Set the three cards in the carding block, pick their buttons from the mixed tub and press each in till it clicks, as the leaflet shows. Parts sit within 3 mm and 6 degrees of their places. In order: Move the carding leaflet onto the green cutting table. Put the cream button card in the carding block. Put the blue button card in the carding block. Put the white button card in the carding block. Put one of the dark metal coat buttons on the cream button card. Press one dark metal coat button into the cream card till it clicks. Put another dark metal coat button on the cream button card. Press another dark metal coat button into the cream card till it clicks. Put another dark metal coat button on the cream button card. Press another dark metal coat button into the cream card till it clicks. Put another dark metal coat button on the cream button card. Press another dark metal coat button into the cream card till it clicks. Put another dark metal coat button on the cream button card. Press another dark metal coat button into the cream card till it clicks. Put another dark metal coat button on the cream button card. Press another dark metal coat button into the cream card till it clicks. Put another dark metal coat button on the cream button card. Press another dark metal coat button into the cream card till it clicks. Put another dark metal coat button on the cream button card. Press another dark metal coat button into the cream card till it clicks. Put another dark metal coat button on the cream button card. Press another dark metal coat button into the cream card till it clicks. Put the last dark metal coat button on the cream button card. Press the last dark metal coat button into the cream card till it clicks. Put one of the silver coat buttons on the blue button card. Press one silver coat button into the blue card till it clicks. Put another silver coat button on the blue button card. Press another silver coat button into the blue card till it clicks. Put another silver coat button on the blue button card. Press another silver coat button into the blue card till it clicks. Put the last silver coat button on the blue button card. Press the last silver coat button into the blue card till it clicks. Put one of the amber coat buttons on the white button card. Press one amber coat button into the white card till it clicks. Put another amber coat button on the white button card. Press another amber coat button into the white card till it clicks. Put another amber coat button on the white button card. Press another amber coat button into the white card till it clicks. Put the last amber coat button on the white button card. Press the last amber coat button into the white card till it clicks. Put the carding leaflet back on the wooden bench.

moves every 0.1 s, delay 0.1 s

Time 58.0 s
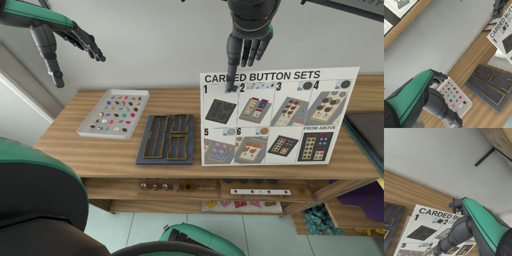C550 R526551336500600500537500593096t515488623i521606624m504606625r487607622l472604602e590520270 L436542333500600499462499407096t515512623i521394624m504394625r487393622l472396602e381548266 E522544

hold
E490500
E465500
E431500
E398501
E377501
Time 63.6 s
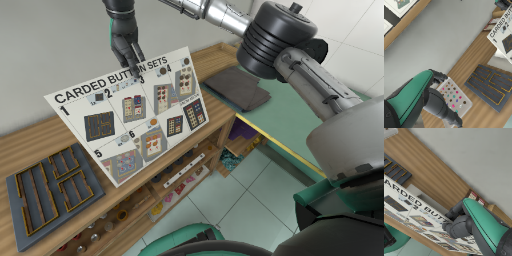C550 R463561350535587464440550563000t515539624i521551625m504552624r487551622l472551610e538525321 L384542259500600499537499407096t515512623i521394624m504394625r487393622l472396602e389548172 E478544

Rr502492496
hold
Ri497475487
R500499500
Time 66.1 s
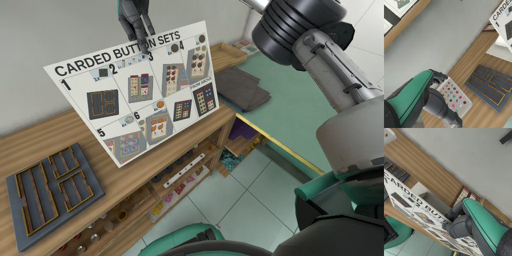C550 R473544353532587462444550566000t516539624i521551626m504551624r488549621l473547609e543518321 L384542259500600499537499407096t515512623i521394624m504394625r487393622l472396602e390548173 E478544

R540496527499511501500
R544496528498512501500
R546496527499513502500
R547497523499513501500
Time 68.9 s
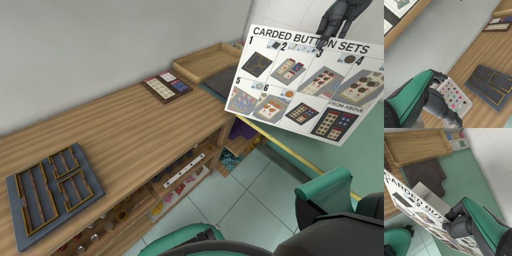C550 R598543369479587455527549583000t516539624i521551626m504551624r488549621l473547609e611525295 L384542259500600499537499407096t515512623i521394624m504394625r487393622l472396602e389548172 E478544

hold
Ri497472485r500496498
hold
hold
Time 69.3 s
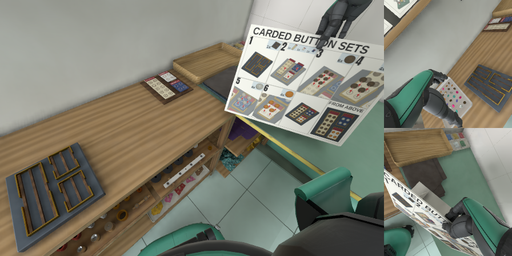C550 R598543369479587455527549583000t516539624i521551626m504551624r487549621l473547609e611525295 L384542259500600499537499407096t515512623i521394624m504394625r487393622l472396602e389548172 E478544

hold
R504499497499501500500
R511499494499503500500
R522499490500505500500
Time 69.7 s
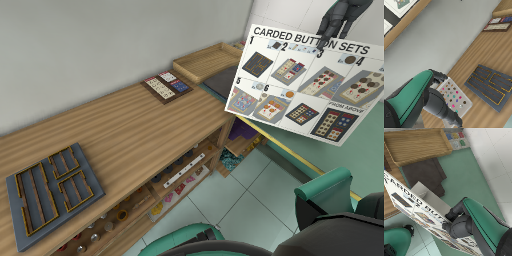C550 R599543369479587455528550582000t516539624i521551626m504551624r487549621l473547609e611525295 L384542259500600499537499407096t515512623i521394624m504394625r487393622l472396602e389548172 E478544

R530500486500507500500
R536501483500508500500
R538501482499509500500
R538501482499509500500
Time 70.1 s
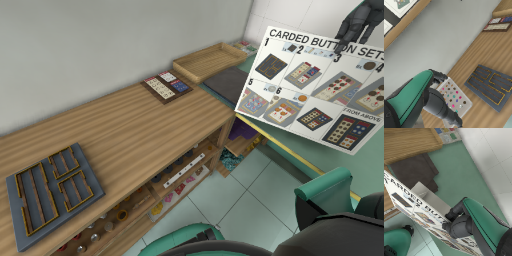C550 R611543363474587457536550579000t516539624i521551626m504551624r487549621l473547609e615526290 L384542259500600499537499407096t515512623i521394624m504394625r487393622l472396602e389548172 E478544

R537501483500509500500
R538501483500509500500
R539501482500509500500
R538502482499509500500
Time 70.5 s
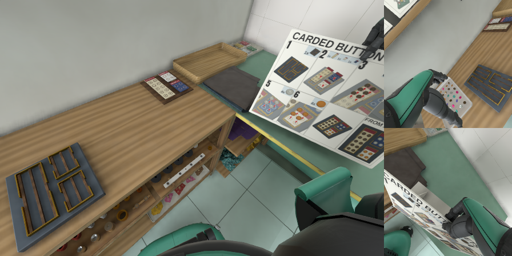C550 R627544356469587461546550573000t516539624i521551626m504551624r487549621l473547609e619528283 L384542259500600499537499407096t515512623i521394624m504394625r487393622l472396602e389548172 E478544

R537502483499509500500
R531504485499508500500
R524507488500506500500
R514511493
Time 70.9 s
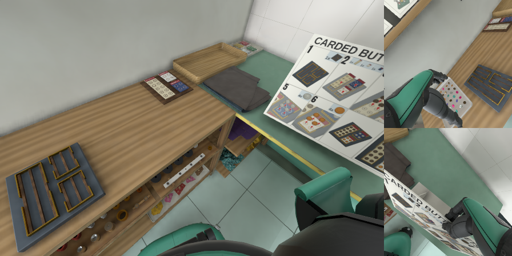C550 R641546350464586464554550567000t516539624i521551626m504551624r487549621l473547609e621528279 L384542259500600499537499407096t515512623i521394624m504394625r487393622l472396602e389548172 E478544

R506514497500501500500
R502516499
R500517500t503539477i497472484r502495498
R500516500
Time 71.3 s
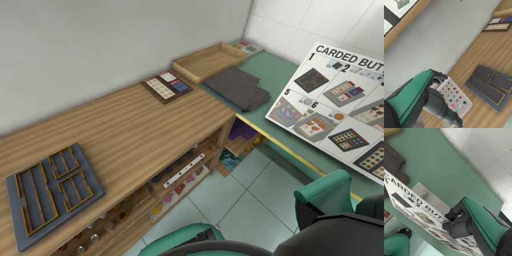C550 R644552349463586465555550566000t516539624i521551626m504551624r487549621l473547609e623529275 L384542259500600499537499407096t515512623i521394624m504394625r487393622l472396602e389548172 E478544

R501513501
R503509502
R505506504
R505504505
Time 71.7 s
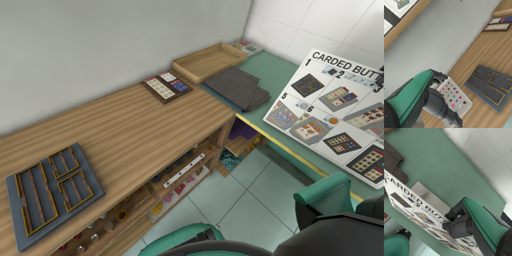C550 R644558350463586465555550566000t516539624i521551626m504551624r488549622l473547609e623530273 L384542259500600499537499407096t515512623i521394624m504394625r487393622l472396602e389548173 E478544

R506503506
R506503506
R506503505
R506502505
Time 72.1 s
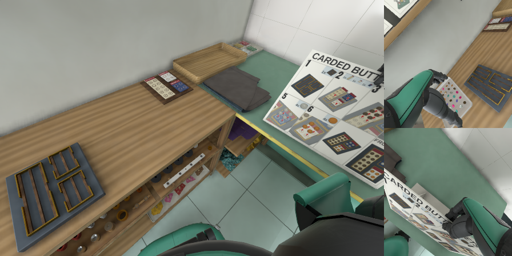C550 R647559352463586465555550566000t516539624i521551626m504551624r488549622l473547609e622529276 L384542259500600499537499407096t515512623i521394624m504394625r487393622l472396602e389548172 E478544

R505502505
R504501504
R502501502
R501500501i497472484l502499499
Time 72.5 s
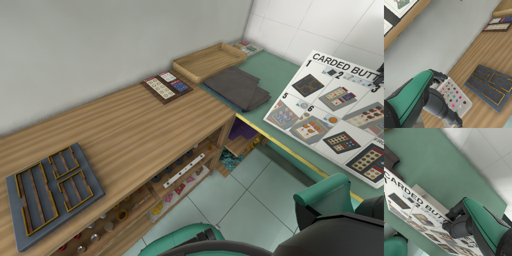C550 R649560354463586465555550566000t516539624i521551626m504551624r488549622l473548609e621529279 L384542259500600499537499407096t515512623i521394624m504394625r487393622l472396602e389548172 E478544

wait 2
Rt502530485i498478489m500497499r500496498l500499500
Rt500511496i499492497m500499499r500499499
Rt500499500i500501500m500501500r500501500l500501500
Rt500499500i500501500r500501500l500502500
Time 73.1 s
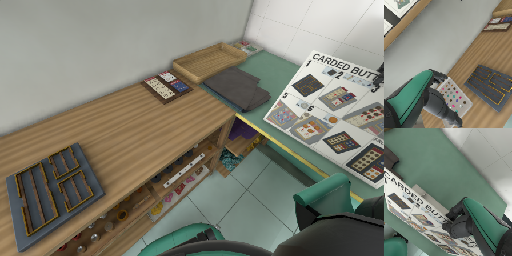C550 R649561354463586465555550566000t516538624i521552626m504551624r488550622l473548609e621529280 L384542259500600499537499407096t515512623i521394624m504394625r487393622l472396602e389548173 E478544

Rt500499500i500502500m500502500r500502500l500503500
Rt500499500i500502500m500503500r500503500l500503500
Rt500495500i500507499m500506500r501507500l500507500
Rt500490500i500513499m500511501r501511500l499516501
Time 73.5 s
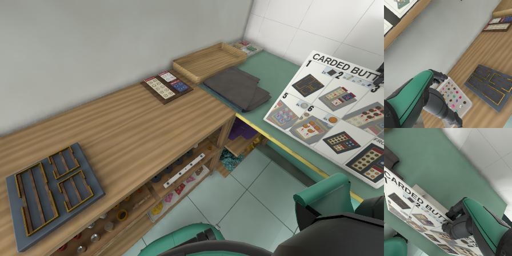C550 R649561354463586465555550566004t516536624i521555626m504554625r488553622l473551609e621529280 L384542259500600499537499407096t515512623i521394624m504394625r487393622l472396602e389548173 E478544

Rt500485500i500523498m500515500r500514500l498519501
Rt500483500i500519499m500516500r499516500l500520500
Rt499482500i500516500m500517500r499517500l498520500
Rt499482500i500513501m500519501r499520500l500520499
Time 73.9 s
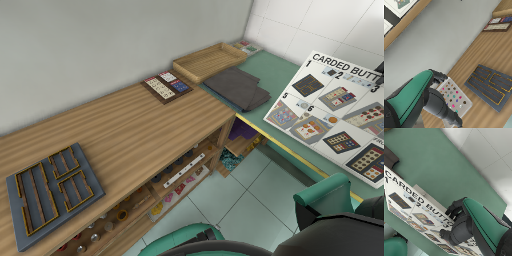C550 R649560354463586465555550566040t516520624i521577625m504572625r488570622l472573610e621529280 L384542259500600499537499407096t515512623i521394624m504394625r487393622l472396602e389548173 E478544

Rt500485500i500512501m500517501r500515500l501515498
Rt500491500m500511500r500513500l502508498
Rl501503499
hold
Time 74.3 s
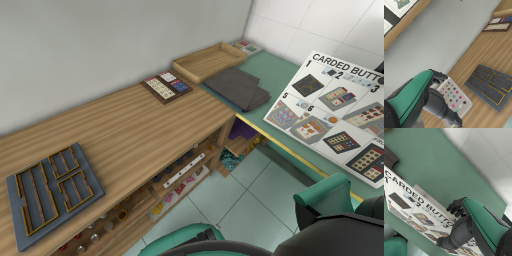C550 R649560354463586465555550566073t515503624i521590626m504590626r488589622l473590609e621529280 L384542259500600499537499407096t515512623i521394624m504394625r487393622l472396602e389548173 E478544

hold
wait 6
R501498500501500499500
R501496501502500498500
R503491502503501497500
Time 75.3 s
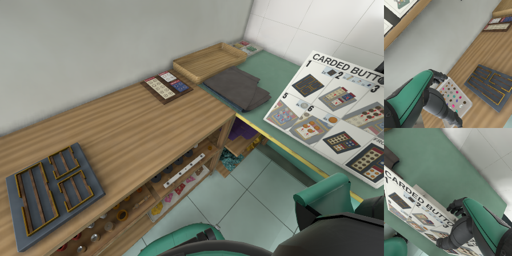C550 R649560354464587465556550566074t515502624i521591626m504591625r488591622l472593608e621529280 L384542259500600499537499407096t515512623i521394624m504394625r487393622l472396602e389548173 E478544

R504487504505501496500
R502483505507500494500
R497481506508498493500
R485480505509495492500e507505485
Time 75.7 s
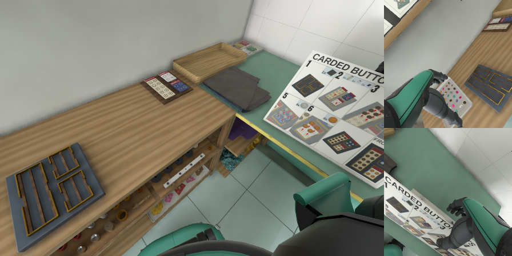C550 R650556356469591472559542569074t515502624i521591626m504591625r488591622l472593608e621529278 L384542259500600499537499407096t515512623i521394624m504394625r487393622l472396602e389548172 E478544

R470481504509492492500e507506482
R453483502509488492500e508508480
R441483501508485493500e505506482
R435484500508484493500
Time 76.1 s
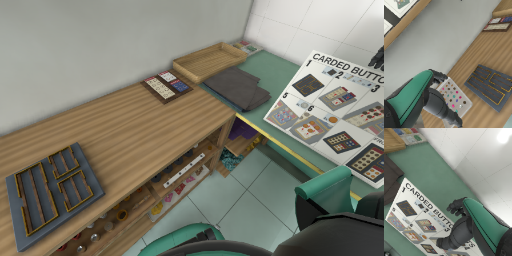C550 R640548358482597481555526580074t515502624i521591626m504591625r488591622l472593608e624531271 L384542259500600499537499407096t515512623i521394624m504394625r487393622l472396602e389548173 E478544

R435486500508483493500
R434489500507483495500 L500499500
R434492499505483497500
R434496498504482498500
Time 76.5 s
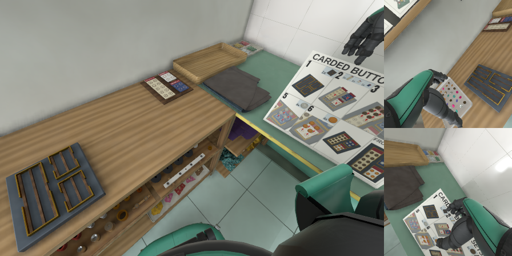C550 R614543358496599490536511593074t515502624i521591626m504591625r488591622l472593608e625532267 L384542259500600499537499407096t515512623i521394624m504394625r487393622l472396602e389548173 E478544

R434499497503481500500
R434501496502481501500
R434502496501481501500
R434502496501481501500
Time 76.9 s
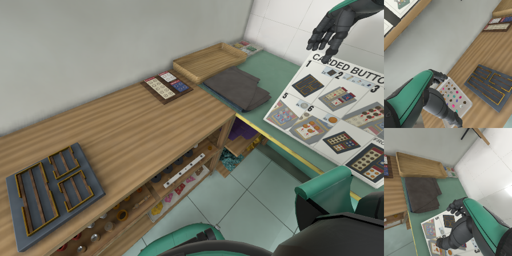C550 R587542357500600495512505599074t515502624i521591626m504591625r488591622l472593608e624531270 L384542259500600499537499407096t515512623i521394624m504394625r487393622l472396602e389548173 E478544

R434502496501482501500
R435502496501482501500
R435502496502481501500
R435502496502481501500
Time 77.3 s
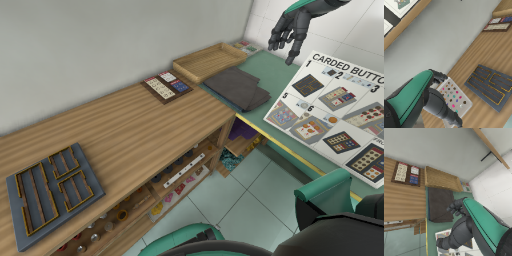C550 R560543355501600496486504599074t515502624i521591626m504591625r488591622l472593608e621529280 L384542259500600499537499407096t515512623i521394624m504394625r487393622l472396602e389548173 E478544

R435502496502482500500e480493532 Le500500499
R440502496501483500500e479492531
R447501497502485501500e480492526
R461502498501489501500
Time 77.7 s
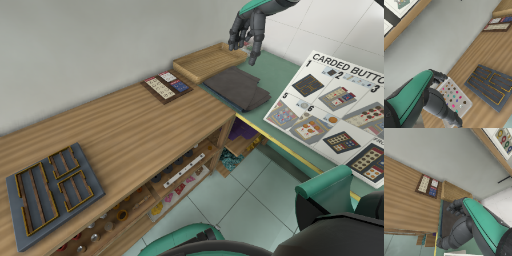C550 R534543354502600499461501592074t515502624i521591626m504591625r488591622l472593608e613526293 L384542259500600499537499407096t515512623i521394624m504394625r487393622l472396602e389548172 E478544

R475500498501493501500
R489500499
hold
R500500500500499500500
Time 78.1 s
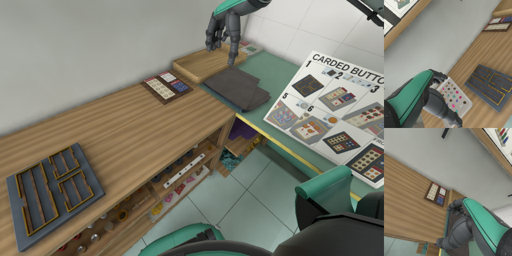C550 R522544353501600501451500587074t515502624i521591626m504591625r488591622l472593608e608525299 L384542259500600499537499407096t515512623i521394624m504394625r487393622l472396602e390548172 E478544

hold
R500499500500500500500
R501500500 L500500500
R501505501e499508502 L500504500e498510506
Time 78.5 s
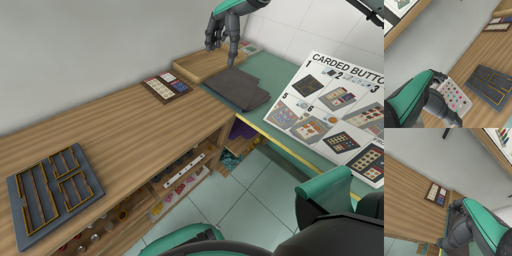C550 R522544353501600501450500587074t515502624i521591626m504591625r488591622l472593608e608525299 L384542259500600499537499407096t515512623i521394624m504394625r487393622l472396602e389548172 E478544

R500513501e498519505 L500512501e497522511
R499521501499500500500e497531508 L499521501499500500500e496533515
R499525502e497536508 L499526502e497539516
R500531502499500499500e498537507 L499530501e499543515
